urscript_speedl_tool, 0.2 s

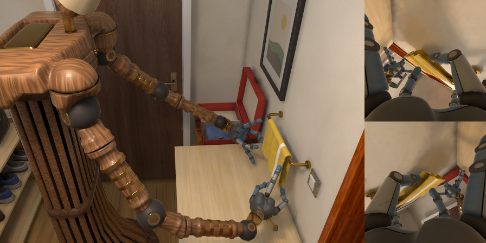R 426 1112 1011, 61 0 80, -80 0 61, 39, tips 0 -30 179, 144 0 160, 0 30 179, -146 0 158. L 411 1105 1329, 67 -1 -74, 74 0 67, 40, tips 0 30 179, 146 0 158, 0 -30 179, -146 0 157. Base. Camera 1341, 0 58 81, 100 1 0

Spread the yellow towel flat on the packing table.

speedl(in_tool([-0.001, 0.033, 0.054, 0.00, 0.00, 0.00]), a=5) # right
rq_move(203) # right
set_thumb([0.000, 0.000, 0.000]) # right
set_index([0.000, 0.000, 0.000]) # right
set_middle([0.000, 0.000, 0.000]) # right
set_ring([0.000, 0.000, 0.000]) # right
speedl(in_tool([0.002, -0.036, 0.054, 0.00, 0.00, 0.00]), a=5) # left
rq_move(203) # left
set_thumb([0.000, 0.000, 0.000]) # left
set_index([0.000, 0.000, 0.000]) # left
set_middle([0.000, 0.000, 0.000]) # left
set_ring([0.000, 0.000, 0.000]) # left
set_base([0.000, 0.000, 0.00])
